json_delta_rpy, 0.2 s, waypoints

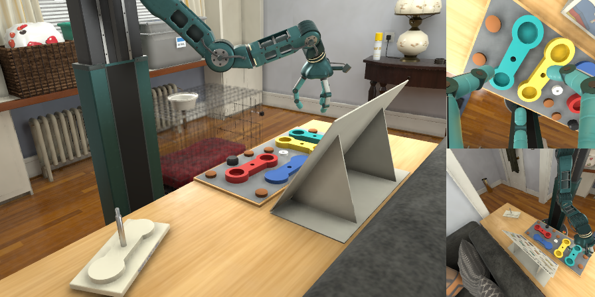R 457 385 148, 0 0 -100, 1 -100 0, 79, tips 0 -48 152, 41 24 152, -41 24 152. Base. Camera 1026 -680 490, -63 67 -38, 74 67 -5

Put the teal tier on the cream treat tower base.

{"arm": {"position": {"x": 0.0, "y": 0.1, "z": -21.1}, "rotation": {"roll": 0.1, "pitch": -0.1, "yaw": 0.2}, "grip": 0.54, "thumb": {"thumb_x": 0.0, "thumb_y": -0.2, "thumb_z": 0.0}, "index": {"index_x": 0.2, "index_y": 0.2, "index_z": 0.0}, "middle": {"middle_x": -0.3, "middle_y": 0.3, "middle_z": 0.0}}, "base": {"forward": 0.1, "left": 0.0, "turn_left": 0.1}}
